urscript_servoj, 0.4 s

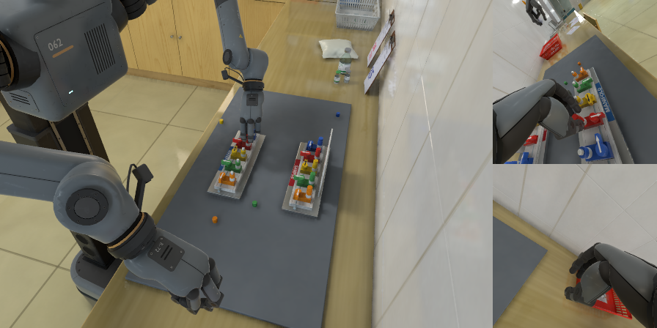R joints 99 94 -111 114 72 -38 49, 611 -352 251, 1 1 -100, 100 3 1, 28, tips 17 24 123, 25 68 125, 6 69 124, -13 40 67. L joints 87 88 -116 126 111 -18 -40, 454 218 89, 1 -1 -100, -37 93 -2, 15, tips 17 -30 123, 25 -60 124, 6 -63 124, -13 -42 58. Torso joints 701. Base. Camera 786 -545 755, -29 66 -69, 92 40 0
servoj([1.7192, 1.6442, -1.9435, 1.9829, 1.2523, -0.6572, 0.8593]) # right
rq_move(182) # right
set_thumb([0.017, 0.024, 0.123]) # right
set_index([0.025, 0.068, 0.125]) # right
set_middle([0.006, 0.069, 0.124]) # right
set_ring([-0.013, 0.040, 0.067]) # right
servoj([1.5182, 1.5392, -2.0244, 2.1927, 1.9459, -0.3214, -0.6961]) # left
rq_move(216) # left
set_thumb([0.017, -0.030, 0.123]) # left
set_index([0.025, -0.060, 0.124]) # left
set_middle([0.006, -0.063, 0.124]) # left
set_ring([-0.013, -0.042, 0.058]) # left
set_torso([0.701])
set_base([0.000, 0.000, 0.0000])

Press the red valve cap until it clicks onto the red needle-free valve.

servoj([1.7183, 1.6438, -1.9431, 1.9845, 1.2492, -0.6573, 0.8629]) # right
rq_move(181) # right
set_ring([-0.013, 0.040, 0.066]) # right
servoj([1.5264, 1.5565, -2.0142, 2.2021, 1.9529, -0.3403, -0.6970]) # left
rq_move(213) # left
set_thumb([0.016, -0.031, 0.123]) # left
set_index([0.024, -0.063, 0.124]) # left
set_ring([-0.013, -0.041, 0.065]) # left
set_base([0.000, 0.000, -0.0001])
